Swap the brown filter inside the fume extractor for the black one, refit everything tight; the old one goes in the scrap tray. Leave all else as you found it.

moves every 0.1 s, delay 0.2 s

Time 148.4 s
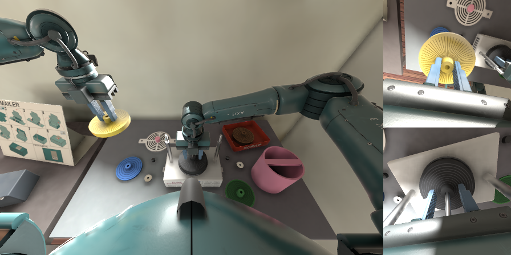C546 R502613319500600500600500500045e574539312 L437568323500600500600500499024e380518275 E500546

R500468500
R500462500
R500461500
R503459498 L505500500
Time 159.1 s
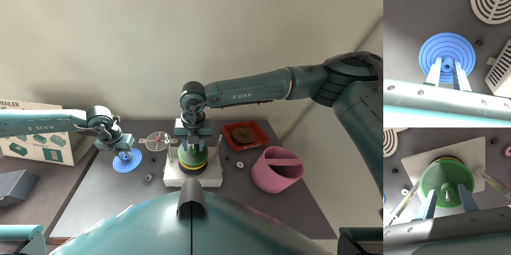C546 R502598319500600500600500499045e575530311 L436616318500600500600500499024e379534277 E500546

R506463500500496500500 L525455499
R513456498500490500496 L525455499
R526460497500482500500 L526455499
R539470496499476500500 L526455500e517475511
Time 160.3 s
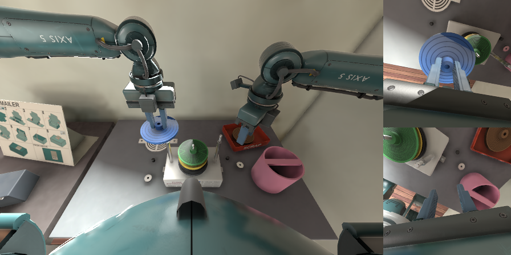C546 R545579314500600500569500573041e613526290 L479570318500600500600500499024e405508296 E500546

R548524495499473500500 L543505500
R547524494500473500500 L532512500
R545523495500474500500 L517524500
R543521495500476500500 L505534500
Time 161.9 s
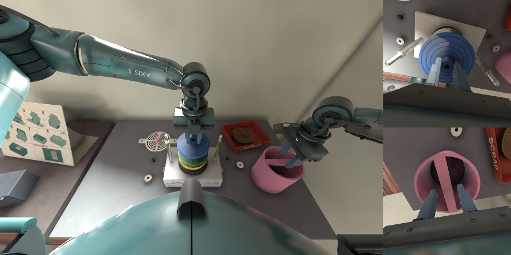C546 R584604310500600500500500600041e634539254 L502589318500600500600500499024e430514308 E500546

hold
R500501500
R500500500
L500500500
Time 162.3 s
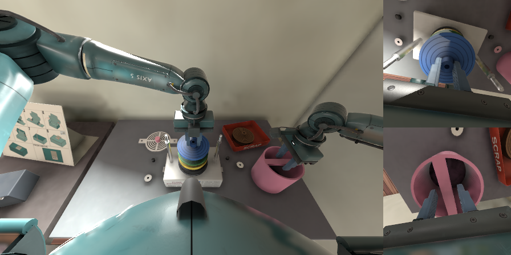C546 R584607310500600500500500600041e634540255 L502591318500600500600500499024e431515308 E500546

R500500500500500500460
L500504500
L500508500
L500509500
L500508500
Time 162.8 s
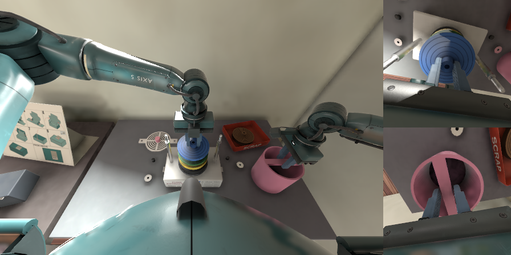C546 R584607310500600500500500600023e634540255 L502592318500600500600500499024e431516309 E500546

hold
hold
hold
R500490500 L500501500500500500521
R498478500 L500500500
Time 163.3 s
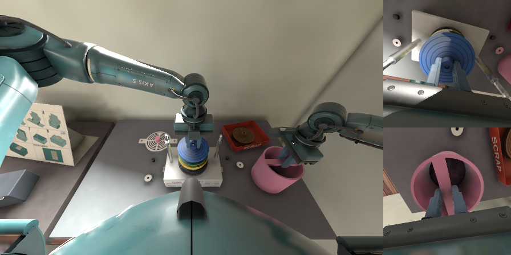C546 R584607310500600500500500600020e634540255 L502594318500600500600500499024e431517309 E500546

R491464502
R484453503e496488511 L499497500
R476450503e494485519 L499491500
R471453503e491485525 L499483501
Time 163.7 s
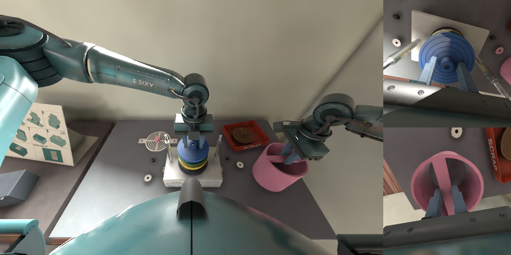C546 R583599310500600499501501600020e633539255 L502594318500600500600500499045e431517309 E500546

R469455503e488485529 L493476505
R469456504e486482529 L485474512
R469456504501500500500e483477528 L474486522
R469455504 L465500531
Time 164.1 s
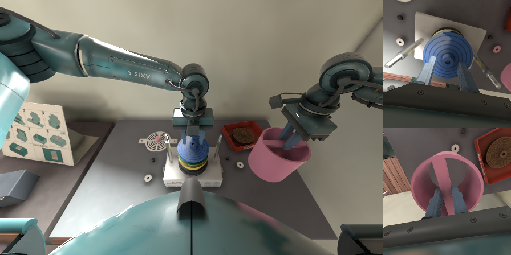C546 R571578311500600499500501600020e629532266 L501588319500600500600500499045e429514308 E500546

R469455504 L461511533
R469455504 L461518533
R467458504 L465527529
R464462504e470468520 L470535526e488517499
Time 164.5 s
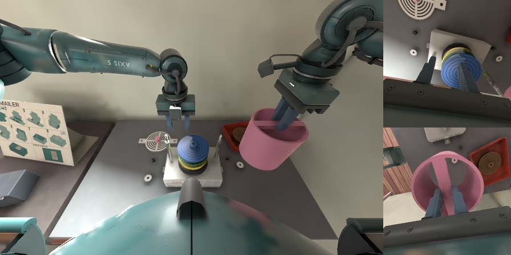C546 R557559313500600500501500600020e621522278 L487586331500600500600500499045e418516305 E500546

R457472504e466465517 L472539525
R451483505e461472520 L472540524
R448493506e458482523 L473540523
R447498506e456487522 L473540523
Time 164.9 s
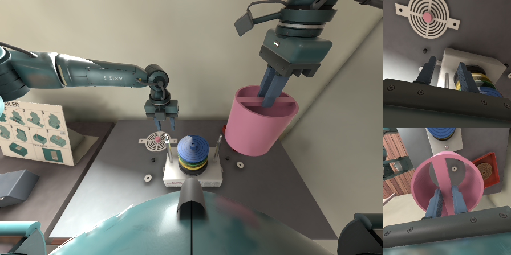C546 R540543315500600500500500600020e607509288 L473600343500600500600500499045e412524305 E500546

R448499505e454489520 L474539523
R449499505e454491517 L476536521501499500500
R457500504e461494512 L482528516
R468504503 L488519511
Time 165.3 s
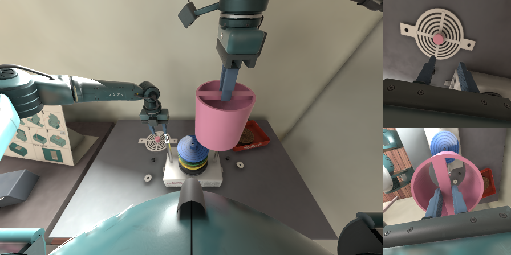C546 R517541317500600500500500600020e588502297 L461618353500600499600500499045e411535306 E500546

R483516502 L494508505
R495527501 L499501501
R500528500
R501521500
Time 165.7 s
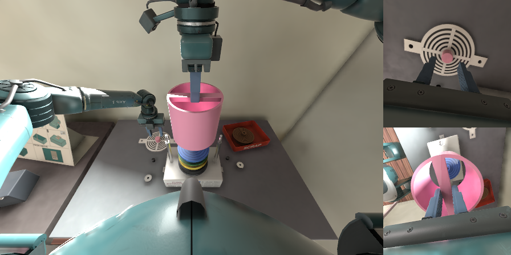C546 R502545319500600500501500600020e575502302 L455627358500600500600500500045e412540306 E500546

R500510499 L500500500
hold
R500498500
hold
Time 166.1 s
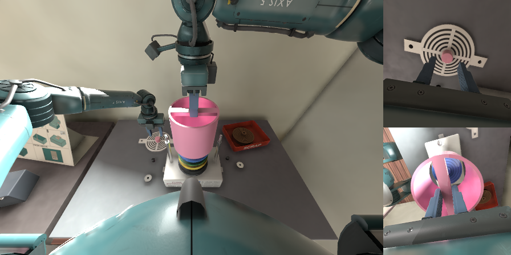C546 R502555319500600500500500600020e576506304 L455627358500600500600500500045e412540306 E500546

R500500500 L500501500
R500505500 L500508499
R501511500 L500516499500501500500
R501514500500499500500 L500519500
R500515500 L500517500
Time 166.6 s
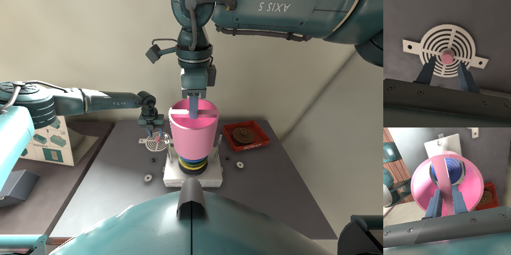C546 R502557319500600500500500600020e576507305 L455630358500600500600500500045e412541306 E500546

R500515499 L500514500
R500513499 L500511500
R500506500 L500506500
hold
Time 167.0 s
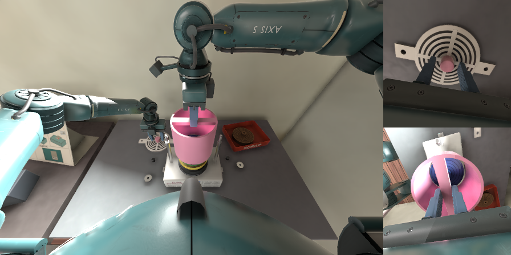C546 R502565319500600500499500600020e576510306 L455637358500600500600500499045e414546307 E500546

hold
hold
hold
R500506500 L500500500500500500460
R500515499e499505502 L500500500500500500460
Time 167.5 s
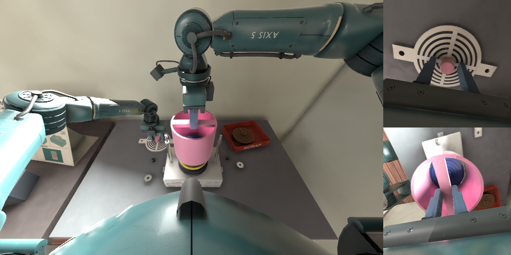C546 R502566319500600500500500600020e576511306 L455638358500600500600500499045e414547307 E500546

R500523499e499508503 L500500499500500500461
R500527499e499511504
R501529500e500512504
R500527500
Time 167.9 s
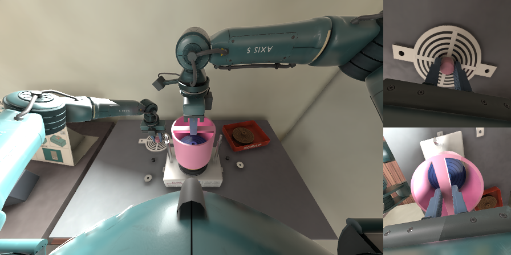C546 R502574319500600500500500600020e576514307 L455638358500600500600500499025e414547307 E500546

R500522499
R500517499
R500512500
R500508500
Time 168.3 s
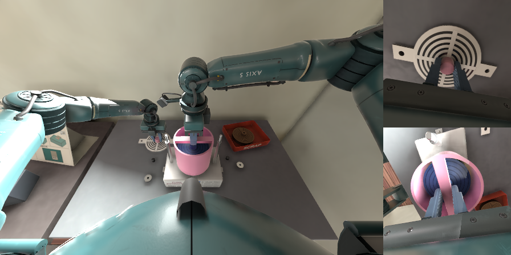C546 R502586319500600500500500600020e576519309 L455638358500600500600500499025e414547307 E500546

R500504500
hold
hold
R500502499500500500520 L500491500
R500500499 L501479500
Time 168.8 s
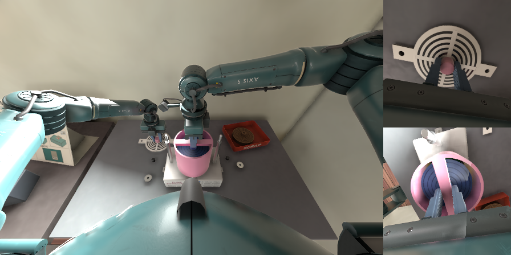C546 R502589319500600500500500600020e576521310 L455638358500600500600500499025e414547307 E500546

L504466497
R500497500 L508458493
R501489500 L513454489
R503480500500499500511 L516454486
